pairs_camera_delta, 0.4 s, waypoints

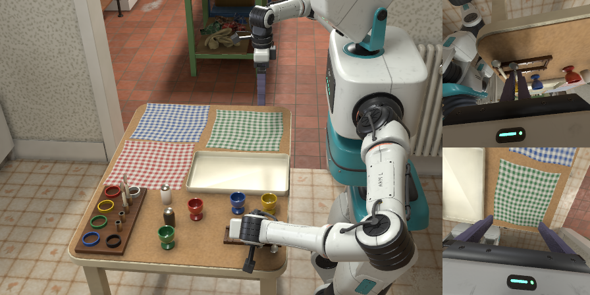R 136 -188 1726, 5 82 58, 9 -58 81, 128. L 104 222 1377, 12 17 98, -99 -4 13, 8. Base. Camera 1017, -5 -82 -58

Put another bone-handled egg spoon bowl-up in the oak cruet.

R: position x=+0 y=+0 z=+0 | L: position x=-26 y=-43 z=-26 rotation rx=-4.3 ry=+1.4 rz=+10.7 grip=-3 | base forward=+0 left=+0 turn_left=+0.0
